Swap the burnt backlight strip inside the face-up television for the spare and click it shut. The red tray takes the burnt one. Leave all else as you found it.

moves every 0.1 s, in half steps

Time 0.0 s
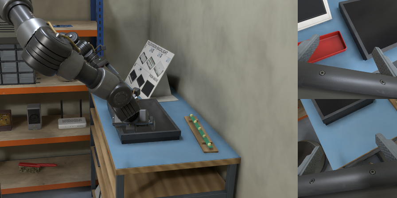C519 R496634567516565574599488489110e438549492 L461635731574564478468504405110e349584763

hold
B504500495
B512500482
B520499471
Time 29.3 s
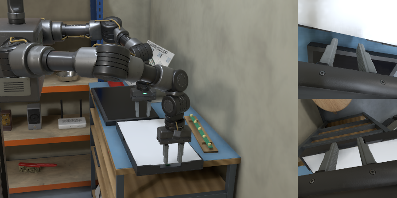C519 R528658550500600500403500475040e477564526 L501658658500600500403500476039e462567700

hold
R499502502
R499506502 L500506500
R498512501 L500512500
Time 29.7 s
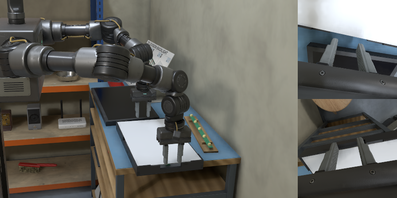C519 R528659550500600500403500475040e477564526 L501659658500600500403500476039e462567699

R499518502 L500520500
R499522504500502500500 L500522500
R497514510 L502514494
R495504515 L504504489
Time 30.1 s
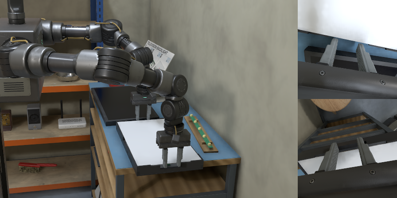C519 R528662552500600500403500476040e477567527 L501662657500600500403500476039e462570698

R495500517 L502500486
R495500515 L502500486
R495500517 L502500486498500499500
hold
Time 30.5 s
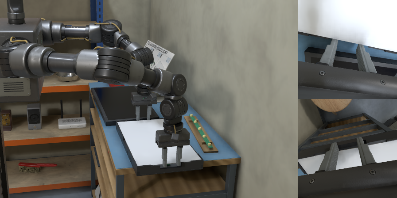C519 R527662552501600498403501476039e477567527 L502662656499600502403500476039e462570696

hold
R497492518 L502492486
R497482518 L502480486
R495466524 L500464492
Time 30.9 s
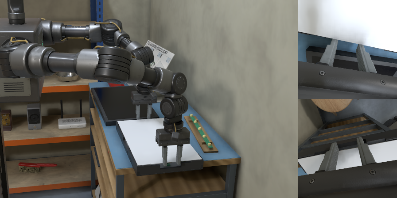C519 R527660552501600498403500476039e477566527 L502660657499600502403500476039e462569696

R491458531 L496456499
R485466550 L488464519
R480482573506498502500 L481480540
R475494595 L474490563496498499500
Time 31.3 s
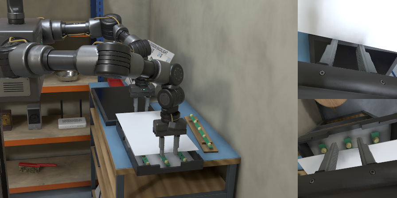C519 R524655561501600498403500476040e478562529 L498655665500600503403500475039e461564704

R471498608506498502500 L471492575
R467498615508498502500 L469490582e478480594
R464498617 L465490586496500501500e473484596
R464498617 L464490583496498501500e471490589
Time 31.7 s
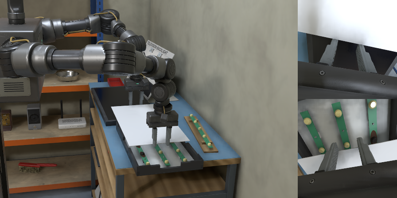C519 R518655581500600499403500475040e481563537 L491654685499600504403500475039e457561724

R466498617508498502500 L466492584498498499500e464490589
R466500619508498502500 L467492586e459488588
R466498619 L467492586
R466496617508498500500 L467490586496498499500
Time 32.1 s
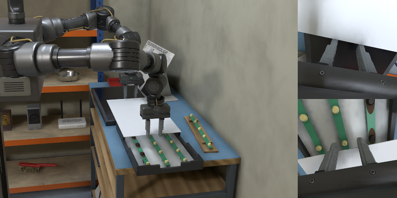C519 R512656602500600500403500474040e485564551 L484653706499600505403500474039e449559742

R464496617e510504570 L466492584
R464498617e508502578 L468490584
R464498619508500502500e505502581 L467490586498500499500
R464498619508498502500 L467492586
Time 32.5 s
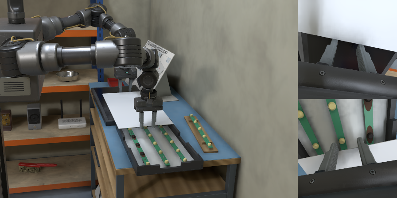C519 R505656623499600501404500473040e486565566 L476651726498600506404500473039e438557757

R464498619 L467492586498498499500
R464498617508500500500 L468492584
R464496617 L468492584
R464496619510498501500 L467492586496500499500
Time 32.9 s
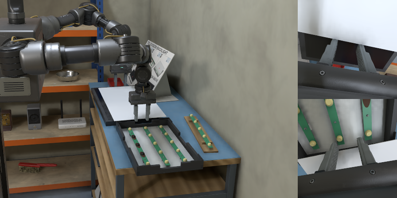C519 R499656644499600502404500472040e485567584 L469650747498600507404500472040e424557769

R463498614 L469492582496500499500e437496543
R465498607508500502500 L473494575498500499500
R471498594 L479494563
R478510571 L486508540496500499500
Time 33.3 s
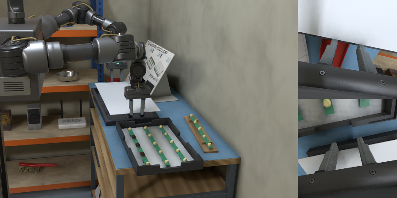C519 R493657661499600503404500471040e480568602 L463650764498600508404500471040e413557777

R484522552508500500500 L492520520
R490524533 L499524502
R494520521 L505520491
R493510517 L504512487
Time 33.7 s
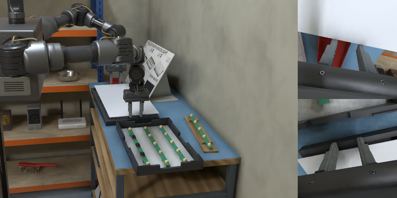C519 R493662664499600504404500471040e478572606 L462655767497600508404500471040e411560778

hold
hold
hold
hold
R495502515 L507502485
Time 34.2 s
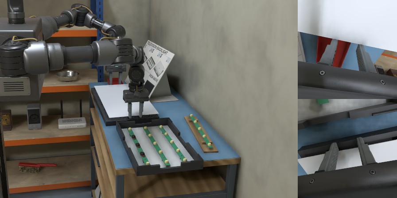C519 R492662665499600504404500471040e478573606 L461655767497600509404500471040e411560778

R493506515506502502500 L507506485
R493508515 L507508485
R493506515 L506508487
R495502511 L504504493
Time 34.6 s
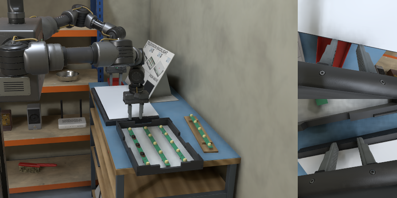C519 R492664664499600504404500471040e478574606 L461657767497600508404500471040e411561778

R496498505 L502500499
R500498500 L501498504
R504498495 L498496508
R502498492
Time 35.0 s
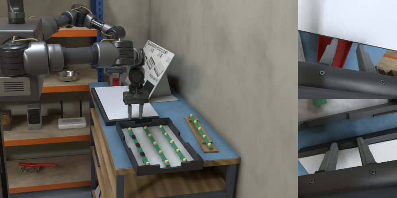C519 R492664664498600506404500472040e479574604 L462656768498600507404500472039e410562779

hold
hold
hold
hold
R500488500
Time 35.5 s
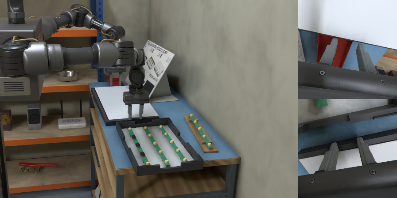C519 R492664664498600506404500472040e479574604 L461656769498600506404500472039e410561779

R501470498e501476496
R501446496500498500500e502456492
R500432492499496498493e502442488
R502442473498486493500e503440478
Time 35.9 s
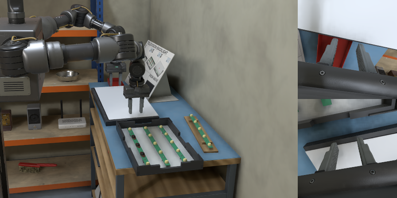C519 R493654663499600506404501471040e480566602 L461656769498600506404500472039e410561779

R506464454495476490500e507452462
R507486442493470488500e511472457
R510496438493466488500e511480457
R509502438493466488500
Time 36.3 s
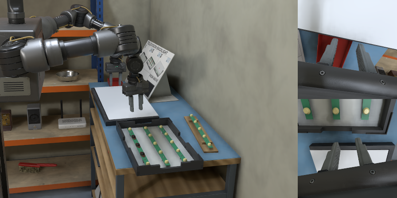C519 R494650652507600503413507452033e482559594 L461656768498600506404500472039e410562779

R509500438492466485500
R508500440492466485500
R508498440493466488500
R509500438493468488500
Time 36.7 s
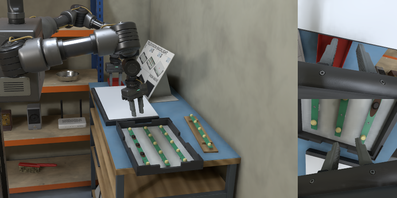C519 R496649639517599501429513431033e483555584 L461656769498600506404500472039e410562779

R509500438494466486500
R508500440492466485500
R508498440492466485500e500480452
R507500442493468488500
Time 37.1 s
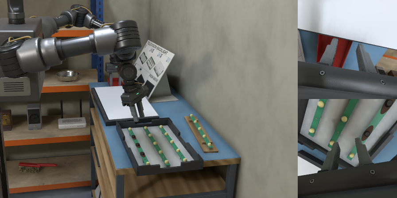C519 R498649626527596501450515415033e484552573 L461656768498600506404500472039e410562779

R507500442493468488500
R508500440492466485500
R507498442494466486500
R507500442494468486500
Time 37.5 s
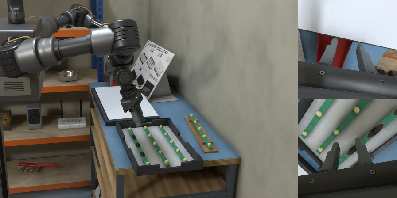C519 R499649614536593505473515405033e484551561 L461656769498600506404500472039e410562779

R507500442494468486500
R508500440492466485500
R507498442492466485500e486504423
R507498442494466486500e480508421
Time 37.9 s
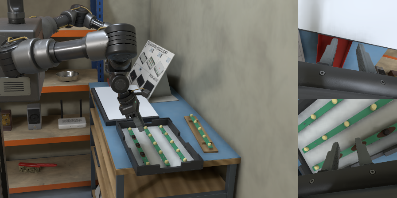C519 R501649602544589510499511401033e482552546 L461656768498600506404500472039e410561779

R507498444494466486500
R507500442494468486500
R507500444493468488500
R506500445493466488500e450542391
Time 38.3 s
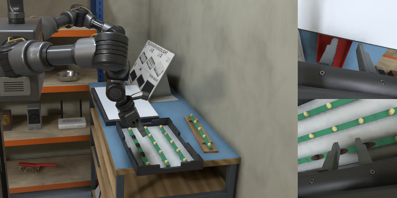C519 R503649590550585517523506403033e475556525 L461656769498600506404500472039e410562779

R505504449493468488500e443556393
R504526459495476488500e454560419
R503544476498486493500
R503546490
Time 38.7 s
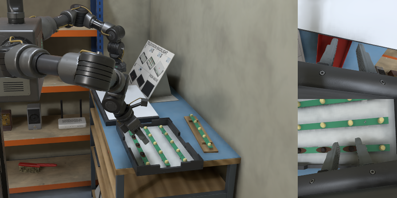C519 R504654581552582523540500408033e466568509 L461656768498600506404500472039e410561779

R501534498
R500518500
hold
hold
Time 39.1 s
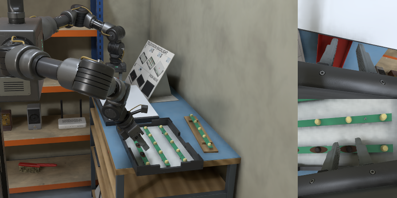C519 R504659581552582523540500409033e466572508 L461656769498600506404500472039e410561779

hold
hold
R499508502
R499516502
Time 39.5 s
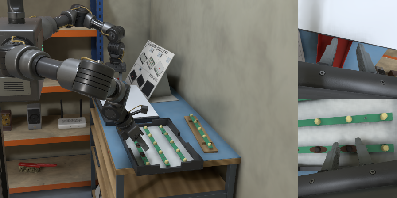C519 R504660581552582523540500409033e466572508 L461656769498600506404500472039e410561779

R499524502
R500526500
R500524500
R500518500
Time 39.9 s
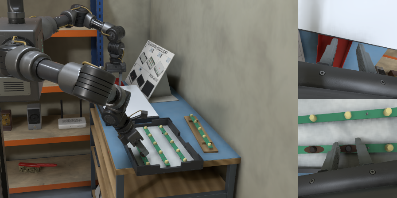C519 R504665581552582523540500409033e466576508 L461656768498600506404500472039e410561779

hold
hold
R500502500500500500467
hold
hold
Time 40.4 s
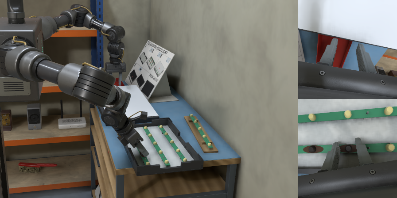C519 R504665581552582523540500409029e466577508 L461656768498600506404500472039e410561779

hold
hold
hold
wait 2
R499490502
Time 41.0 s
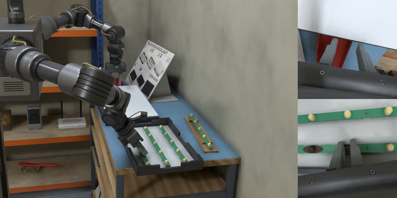C519 R504665581552582523540500409013e466577508 L461656768498600506404500472039e410561779

R499474502
R499452502
R499436502
R505434510e507446512
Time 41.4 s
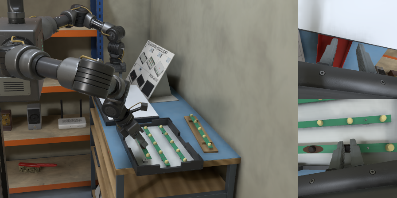C519 R504655582552582524541500409013e466571508 L461656768498600506404500472039e410561779

R511444524e517448528
R526468552e540464560
R539486577
R545498591
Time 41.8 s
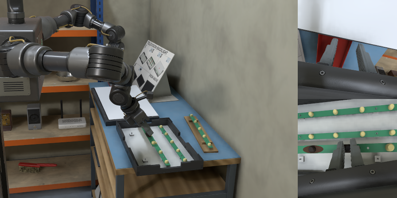C519 R510649594552582523540500409013e473563519 L461656768498600506404500472039e410561779

R546500596
R546500598
R546498598e537496605
R546498598
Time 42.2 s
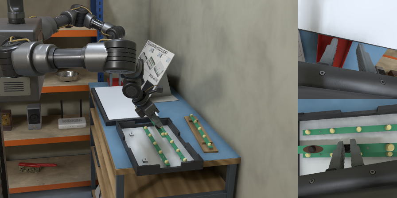C519 R520649614552582523540500409013e482562541 L461656768498600506404500472039e410562779

R547498598501502498500
R547498598
R547498598 L500500500
R548498596
